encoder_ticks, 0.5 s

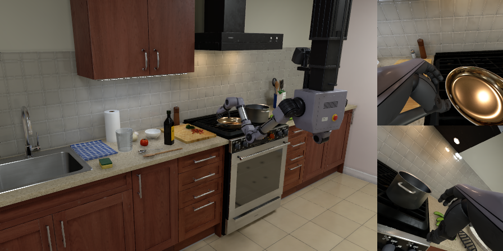R joints 21 11 133 7 -84 7, 548 -300 1105, 54 0 -84, 84 0 54, 78, tips 15 0 125, 25 93 125, 5 93 125, -15 94 122, -38 93 108. L joints 37 12 103 16 -90 44, 647 298 1068, 29 -46 -84, -88 -47 -5, 52, tips 15 -13 125, 23 -80 126, 5 -80 125, -14 -81 122, -35 -81 110. Torso joints 510. Base. Camera -1327 1572 1660, 87 -42 -28, -43 -90 0
2281,2173,3560,2131,1098,2132,78,15,0,125,25,93,125,5,93,125,-15,94,122,-38,93,108,2470,2187,3224,2236,1022,2546,52,15,-13,125,23,-80,126,5,-80,125,-14,-81,122,-35,-81,110,510,0,0,2048

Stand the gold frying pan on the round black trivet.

2281,2172,3559,2130,1099,2131,78,15,0,124,25,93,125,5,93,125,-15,93,122,-38,93,108,2400,2183,3210,2223,1106,2549,41,15,-19,124,23,-76,125,5,-77,125,-14,-77,122,-35,-79,110,510,0,0,2048
